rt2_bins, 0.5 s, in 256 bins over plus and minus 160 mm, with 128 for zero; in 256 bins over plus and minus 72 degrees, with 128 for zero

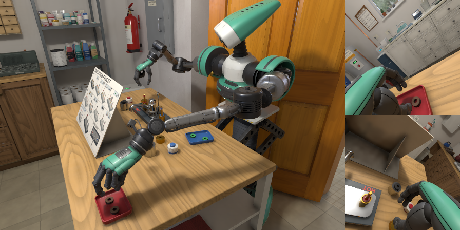R 451 -351 146, 0 1 -100, 96 -28 0, 30, tips 15 25 124, 24 70 125, 7 70 126, -10 40 66, -22 39 59. L 834 277 56, 32 5 -95, -93 -15 -33, 33, tips 15 -23 124, 24 -71 125, 7 -71 125, -10 -40 66, -21 -39 59. Base. Camera 904 801 519, -43 -79 -43, -87 49 -3

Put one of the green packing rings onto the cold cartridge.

0 127 199 146 128 129 129 174 128 128 128 128 128 128 128 128 128 128 128 128 128 128 128 81 152 162 127 136 130 148 128 128 128 128 128 128 128 128 128 128 128 128 128 128 128 128 128 128
